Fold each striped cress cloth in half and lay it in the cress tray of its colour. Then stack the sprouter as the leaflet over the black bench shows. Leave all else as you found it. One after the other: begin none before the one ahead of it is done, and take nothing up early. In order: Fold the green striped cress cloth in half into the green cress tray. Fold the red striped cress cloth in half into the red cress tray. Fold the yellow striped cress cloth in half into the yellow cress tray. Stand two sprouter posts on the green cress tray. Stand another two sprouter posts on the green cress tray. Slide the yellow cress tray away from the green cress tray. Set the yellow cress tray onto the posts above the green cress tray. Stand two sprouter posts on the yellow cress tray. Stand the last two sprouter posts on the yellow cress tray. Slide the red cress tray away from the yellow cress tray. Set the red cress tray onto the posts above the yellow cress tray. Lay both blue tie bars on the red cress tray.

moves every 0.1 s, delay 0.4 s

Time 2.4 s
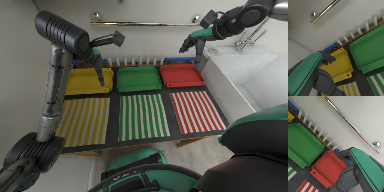C556 R557566347500600500472500596096t515488623i521606624m504606625r487607622l472604602e623510263 L462576329500600500530500405096t515512623i521394624m504394625r487393622l472396602e432588258 E482546

hold
E502491
E506467
E512434
E518399
E522373
E524360
E524363
E521381
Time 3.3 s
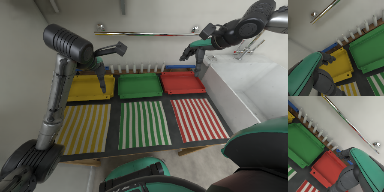C550 R559568345500600500474500596096t515488623i521606624m504606625r487607622l472604602e624512259 L464578328500600500528500404096t515512623i521394624m504394625r487393622l472396602e433590258 E484540

E516413
hold
hold
hold
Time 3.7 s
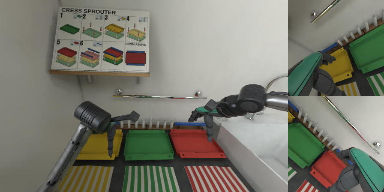C520 R570578337500600500482500598096t515488623i521606624m504606625r487607622l472604602e626522246 L473588329500600500519500402096t515512623i521394624m504394625r487393622l472396602e436600262 E489510

hold
hold
hold
hold
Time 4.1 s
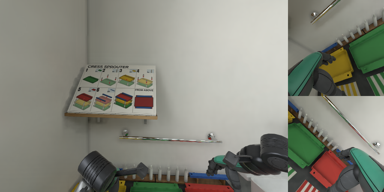C503 R575584334500600500488500599096t515488623i521606624m504606625r487607622l472604602e627528240 L478593332500600500514500401096t515512623i521394624m504394625r487393622l472396602e438606267 E492493

E499504
E497524
E493556
E489592
E485621
E484636
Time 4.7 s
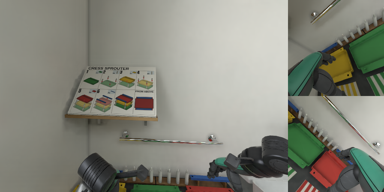C503 R575584334500600500488500599096t515488623i521606624m504606625r487607622l472604602e627528240 L478593332500600500514500401096t515512623i521394624m504394625r487393622l472396602e438606267 E492493

E484633
E486614
E490581
hold
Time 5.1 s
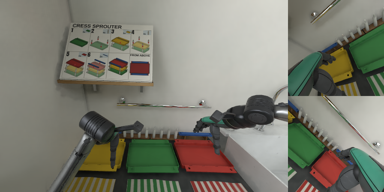C523 R571577336500600500483500599096t515488623i521606624m504606625r487607622l472604602e626521245 L474586329500600500518500402096t515512623i521394624m504394625r487393622l472396602e436599263 E489513

hold
hold
hold
hold
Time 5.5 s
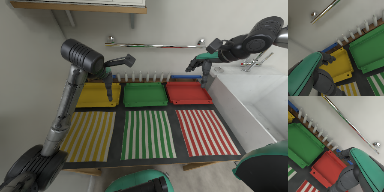C550 R565568342500600500478500598096t515488623i521606624m504606625r487607622l472604602e625512254 L468578330500600500524500403096t515512623i521394624m504394625r487393622l472396602e434590262 E486540

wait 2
B497498495
B488493483
L501499499 B476487466
B466483453
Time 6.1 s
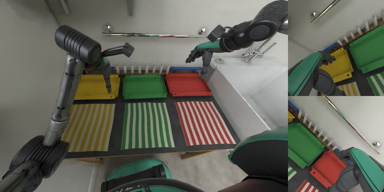C552 R564567343500600500478500597096t515488623i521606624m504606625r487607622l472604602e625511255 L468577330500600500524500403096t515512623i521394624m504394625r487393622l472396602e434589262 E486542

B463482448
B467483454
B477488467
B489495484
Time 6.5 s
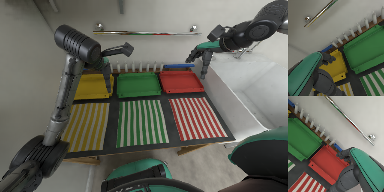C552 R564568342501600499478501597096t515488623i521606624m504606625r487607622l472604602e624511257 L468578330500600500524500403096t515512623i521394624m504394625r487393622l472396602e433589261 E486542

hold
hold
hold
hold
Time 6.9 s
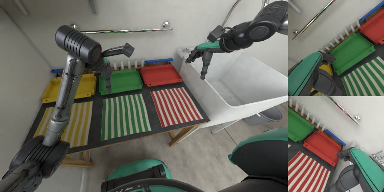C552 R564567343500600500478500597096t515488623i521606624m504606625r487607622l472604602e623512257 L467577331499600501524501403096t515512623i521394624m504394625r487393622l472396602e432590263 E486542

hold
hold
hold
hold
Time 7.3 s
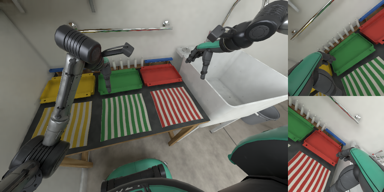C552 R564567343500600500478500597096t515488623i521606624m504606625r487607622l472604602e625511254 L468577330500600500524500403096t515512623i521394624m504394625r487393622l472396602e434589261 E486542

Li499500500m500508500r500502501
Li497500500m500530494r500525500l501510505
Li495500500m501553474r501555484l504540505
Li495500500m502550454r502559458l507562483
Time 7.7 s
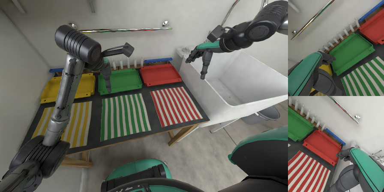C552 R564567343500600500478500597096t515488623i521606624m504606625r487607622l472604602e625511254 L468577330500600500524500403096t515512623i521394624m504394625r487393622l472396602e434589262 E486542

Lm502529458r502537446l506551456
Lr501512463l503523457
Ll500502475
Lm500500498r500499497l500499494
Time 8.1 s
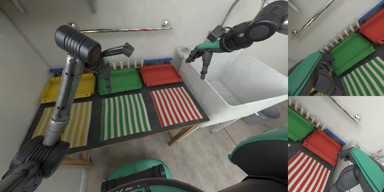C552 R564567343500600500478500597096t515488623i521606624m504606625r487607622l472604602e625511255 L468577330500600500524500403080t515512623i517395624m505439609r488437614l475424610e434589262 E486542

Lm500500499r501499499l501500498
Ll501500498
Ri499500500m500490500r500497501 Lr500500499
Ri497500500m500466493r500476499l501488505
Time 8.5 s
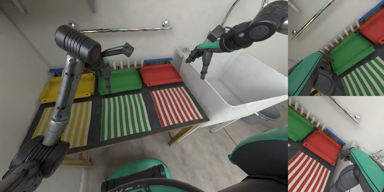C552 R564567343500600500478500597096t515488623i521606624m504606625r487607622l472604602e625511255 L468577330500600500524500403072t515512623i515395624m506457575r490460567l478462562e434589262 E486542

Ri495500500m501445471r501442481l504457504
Ri495500500m502452457r502441455l507438480
Rm502474462r503464450l505451456
Rm501493481r501490469l503479458
Rm500498493r501499490
Rm500500495r500500498
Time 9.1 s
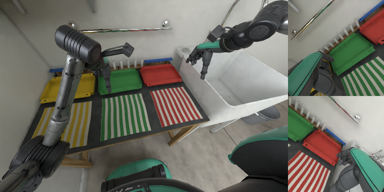C552 R564567343500600500478500597084t515488623i518605624m505569616r487576619l473586609e625511255 L468577330500600500524500403072t515512623i515395624m506457575r490460566l479461560e434589262 E486542

Rr500500498l501500498
Rr500500498l501500498
Rr500500498
Rr500500498
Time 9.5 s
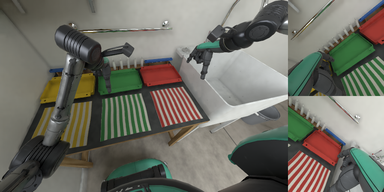C552 R564567343500600500478500597072t515488623i515605624m506544578r490540571l479538563e625511255 L468577330500600500524500403072t515512623i515395624m506457575r490460566l479461560e434589262 E486542

Rr500500498l500501499
hold
hold
Rr500501499
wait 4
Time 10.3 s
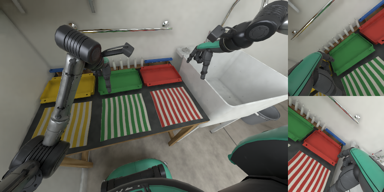C552 R564567343500600500478500597072t515488623i515605624m506544575r490540566l479539560e625511255 L468577330500600500524500403072t515512623i515395624m506457575r490460566l479461560e434589262 E486542

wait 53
R494505497500500501500t500503501i500491502 L499504498500500499500t500497501i500509502
R487511495500500502500t500509502i500486502 L498509495500500498500t500491502i500514502e490504492
R481516493499500502500t500511501i500484501 L497513493501500498500t500489501i500516501e482504488
R478518493499500503500t500512500i500488500 L496515493501500497500t500488500i500512500e478503487
R476521492499500503500t500510500i500489500 L496517493501500497500t500490500i500511500e479503484
R474523491500500503500t500511500i500489500 L496518492500500496500t500489500i500511500e484506481
R475522491500500503500t500512500i500495500e501529516 L496518491500500496500t500488500i500504500e489509479
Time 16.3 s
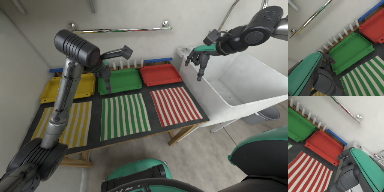C552 R561570342499600500478500597060t515494625i515594626m506544575r490540566l479539560e625512256 L467579329501600501524500403060t515506625i515406626m506457575r490460566l479461560e432590260 E486542

R476522491500501504500t500510500i500496500e497512515 L496519491501500496500t500490500i500504500
R475523491499501504500t500502500i500495500e491488517 L496519491501500497500t500498500i500506500l500499499
R470525490499500504500t500511499i501483498m500500497r500500498l500500498 L495520490501500496500t500490499i501517497m500500497r500500498l500500498
R467528489499499504500t500502500i500500499m500500499r499500500l500500499 L494523490501500496500t500498500i500500499m500500499r500500501l500500499
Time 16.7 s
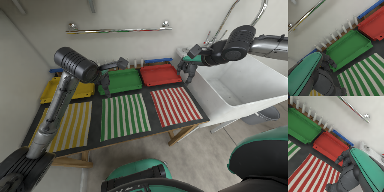C552 R550579338495600498477500597039t515508625i515579626m506544575r490540566l479539560e626521262 L466587326505600502524500403039t515492625i515421626m506457575r490460566l479461560e425592254 E486542

R466529488499499505500t500501500i500505500m500500501r500500501l500500501 L494523490501500496500t500498500i500495500m500500501r500500501
R467529488499500505500r500500501l500500501 L494524489501500496500l500500501
R469528489499500505500t500499500m500500501 L495523489501500496500t500501500
R469527489499500505500 L495523489501500496500
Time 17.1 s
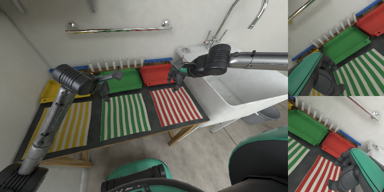C552 R539589334490599497478500597023t515518624i516568625m506544573r490540565l479539559e622518269 L464594322511599503524500403023t515482624i516432624m506457573r490460565l479461559e421596245 E486542

R470527490499500504500 L495522490501500496500
R471526490500500504500 L495521491501500496500
R472525491500500504500 L495520491501500496500
R475523491499501504500 L495519491501500497500
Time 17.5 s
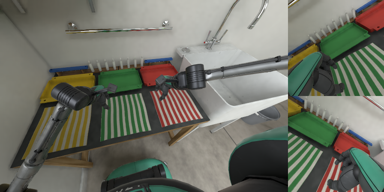C552 R526601330484599496477500597028t515517625i515577625m506544574r490540566l479539560e613513283 L462604318516599504524500403028t515483625i515424625m506457575r490460566l478461560e418599233 E486542

R477521492499501504500 L496517492500500497500
R480518493500500503500 L497515493500500497500
R482516494500500503500 L497513494
R488511496 L498509495501500499500
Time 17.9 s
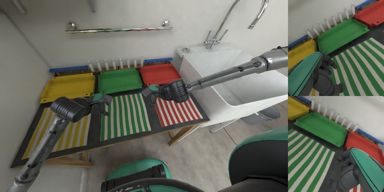C552 R513611326479598495477500597028t515517624i515577625m506544574r490540566l479539560e602517295 L461613315522598505523500403028t515483624i515424625m506457575r490460566l478461560e416600222 E486542

R494505498 L499504498
L500501499
hold
hold
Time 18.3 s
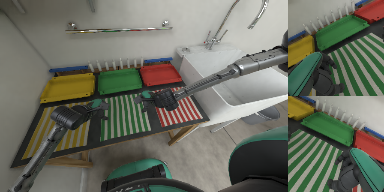C552 R505619323475597494477500597028t515517624i515577625m506544574r490540566l479539560e594523302 L459619312524597506523500403028t515483624i515424625m506457575r490460566l478461560e415600214 E486542

hold
hold
R501499500 L501499500
R502499500
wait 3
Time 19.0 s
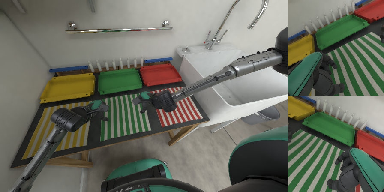C552 R504619323475597494477500597028t515517624i515577625m506544574r490540566l479539560e593524304 L459619312525597506523500403028t515483624i515424625m506457575r490460566l478461560e414600213 E486542

Re502505499
Re508511497
Re510514496
hold
hold
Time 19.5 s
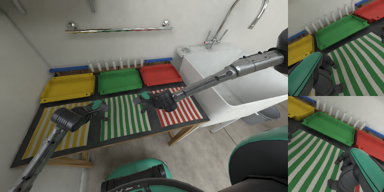C552 R505619323475597494477500597028t515517624i515577625m506544574r490540566l479539560e593524303 L459619312525597506523500403028t515483624i515424625m506457575r490460566l478461560e414600213 E486542

hold
R500502500 L500502500
R500505500 L500505500
R500508500e493499504 L500508500
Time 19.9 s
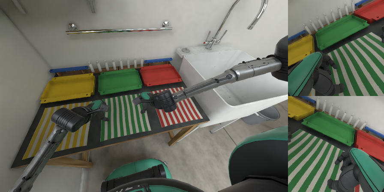C552 R505620323475597494477500597028t515517624i515577625m506544574r490540566l479539560e596529302 L459619312525597506523500403028t515483624i515424625m506457575r490460566l478461560e414600213 E486542

R499509500e491498505 L500509500
R500509501e490497505 L500510500
R500509500e492499504 L500509500
R500509500e493500504 L500509500
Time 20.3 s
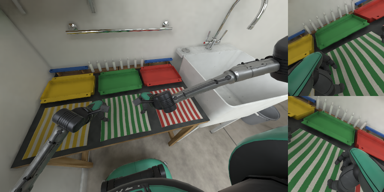C552 R505621323475597494477500597028t515517624i515577625m506544574r490540566l479539560e596529303 L459621312525597506523500403028t515483624i515424625m506457575r490460566l478461560e414600213 E486542

R500506500e494499503 L500507500
R500505500
hold
L500507500500500500500
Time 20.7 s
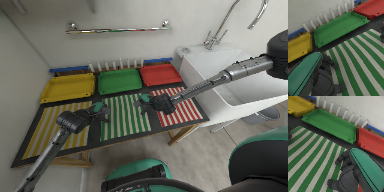C552 R505625323475597494477500597028t515517624i515577625m506544574r490540566l479539560e592528304 L459624312525597506523500403028t515484624i515424625m506457575r490460566l478461560e415600212 E486542

Lt499499500
hold
L500506499i499499501
L500505499
L500503500
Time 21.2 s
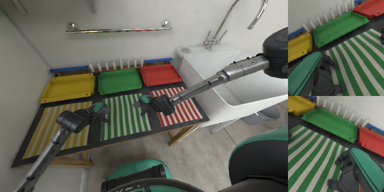C552 R504626323475597494477500597029t515516624i515577625m506544574r490540566l479539560e590528306 L459624313525597506523500403029t515484624i515424625m506457575r490460566l478461560e415600212 E486542

L500502500
Rt500503500i500498500 L500501500i500502500
R500501500t501511499i501490499m500500498r500500498l500500499 Lt500490499i501510498m500500498r500500498l501500499
Rt501520496i501482496m500500497r500500497l501500497 Lt501483497i502518496m500500497r500500497l501500497
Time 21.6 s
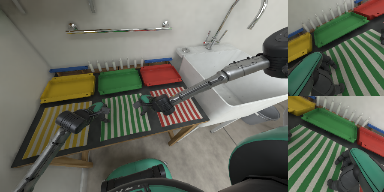C552 R504626323475597494477500597029t515516624i515577625m506544574r490540566l479539560e590528306 L459624313525597506523500403028t515483624i515424626m506457575r490460566l478461560e414600212 E486542

Rt502523495i502482496m500500497r500500497 Lt501480496i502520495m500500497
Rt499494501i499507502m500500502r500500501l500500501 Lt500504501i499492502m500500502r500500501l500500501
Rt499486503i498514503m500500502 Lm500500502l500500502
Rt499488503i498510502m500500502l500500502 Lt499510503i498489503m500500502r500500502
Rt499495501i499504501r500500501 Lt499505501i499495501
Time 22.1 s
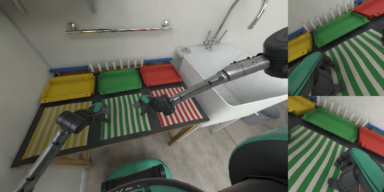C552 R505626323475597494477500597015t516525624i516567624m506544573r490540565l479539558e590528305 L459624312525597506523500403017t515477624i516433624m506457573r490460565l479461558e415600212 E486542

R500501500t500501500i500498500 Lt500498500i500501500
Rt500506499i500496499 Lt500499500i500501500
Rt500513498i501490498m500500498r500501498l500500498 Lt500496500i500503500
Rt501522494i502482495m500500497r500500497 Lt500493499i501507499
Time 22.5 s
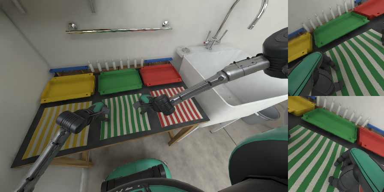C552 R504626323475597494477500597019t515523624i515572625m506543574r490540566l478539559e590528305 L459624312525597506523500403019t515477624i515430625m506457574r490460566l479461559e415600212 E486542

Rt503530490i504475491m500500497r500500497l501500497 Lt501481495i502518495m500500498r500500498l500499498
Ri503481493m500500497r500500497l501501497 Lt502471490i504527490m500500497r500500497l501500497
Rt499486505i498511505m500500503r500500503l500500502 Lt502474490i503523490m500500497r500500497l501500497
Rt499488504i498510504r500500503 Lt501485494i502513494m500500497r500500497l501499498
Rt499495502i499502501m500500502r500500502l500500502 Lt499510505i498490505m500500503r500500503l500500503
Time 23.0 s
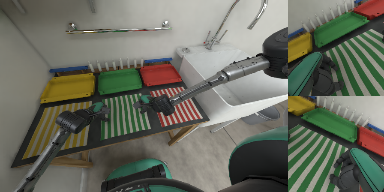C552 R505626323475597494477500597002t515535622i516561623m506543572r490541564l478539558e590528305 L459624312525597506523500403017t516476625i515431626m506457574r490460566l479461559e415600212 E486542

Rt500497501i499503501m500500501r500500501l500500501 Lt500507503i499494503m500500503r500500503l500500503
Rt500505499i500496499r500500499 Lt499509504i498491504m500500504r500500503l500501503
Rt501510497i501491497m500500497r500500497l500501498 Lt499506502l500500501
Rt501514496i502488496l501501497 Lt499501501i499498501
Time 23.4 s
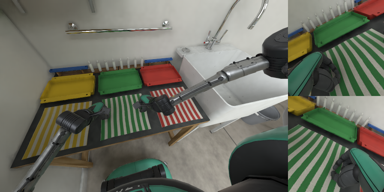C552 R504626323475597494477500597001t516536623i516560624m506543573r490540565l479539558e590528305 L459624312525597506523500403000t516458620i517448620m507457570r490460562l479461556e415600211 E486542

Rt502517493i503484493m500500497r500500497 Lt500496501i501503501
Rt499492503i499508503m500500503r500500503l500499503
Rt499495503i499505503l500499503 Lt500495500i501505500
Rt499496503i499504503 Lt500493499i501507499
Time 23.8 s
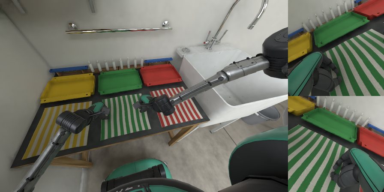C552 R504626323475597494477500597000t516539622i516557623m506543573r490540564l478539559e590528305 L459624312525597506523500403002t515465624i516440625m507457574r490460566l479461559e415600211 E486542

Rt500501501i500499501 Lt500492499i500506499
Rt500503501i500497501 Lt500495499i500505499
Rt500504500i500496500 Lt500498499i500504499
Rt500505500i501494500
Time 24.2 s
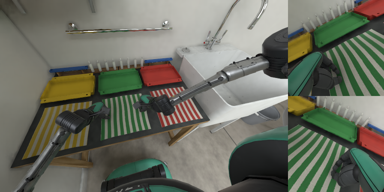C552 R504626323475597494477500597000t515539623i516558624m507543573r490540565l479539559e590528305 L459624312525597506523500403000t515464625i517443626m507457575r490460566l479461559e415600212 E486542

Rt500506500i501493499
Ri501494499 Li501503499
Rt500507498i500494498
Rt501520493i503481492m500500498r500500498l500500499
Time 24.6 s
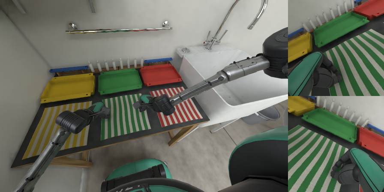C552 R504626323475597494477500597000t515540625i516556626m507543574r490540566l479539559e590528306 L459624312525597506523500403000t515462625i517449625m507457575r490460566l479461559e415600212 E486542

Rt503531486i506470485m500500497r500500497l501500497
Rt504537482i507466480m500500497 Lt501487496i501509497m500500498r500500499l500500499
Rm500500497r500500497l501501497 Lt502475489i503520490m500500497r500500497l500500497
Rm500500497r500500497l501500497 Lt504465483i506529483m500500497l501500497
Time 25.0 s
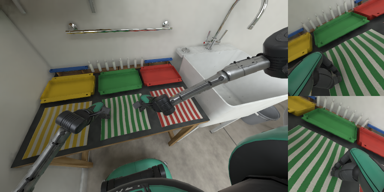C552 R504626323475597494477500597000t515541626i516553626m507543574r490540566l479539559e590528305 L459624312525597506523500403000t515462625i517450625m507457575r490460566l479461559e415600212 E486542

Ri507468481m500500497r500500497l500500498 Lm500500497r500500497
Rm500500497r500500497l500500498 Lm500500497r500500497l501499498
Rm500500497r500501497l500500498 Lm500500497r500500497l501499498
Ri507468481m500500497l500501498 Lm500500497r500500497l500500498
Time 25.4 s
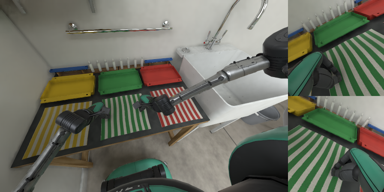C552 R504626323475597494477500597000t513542625i517550625m507543570r490540562l479539556e590528306 L460624312525597506523500403000t515461625i517451625m507457573r490460565l479461558e415600212 E486542

Rm500500497r499501498 Lm500500497r500500497l500500498
Rm500501498r499501499l500501499 Lm500500497l500500498
Rr499501499l500501499 Lm500500497r500499498l500499498
Rm500501499r500501499 Lm500500497
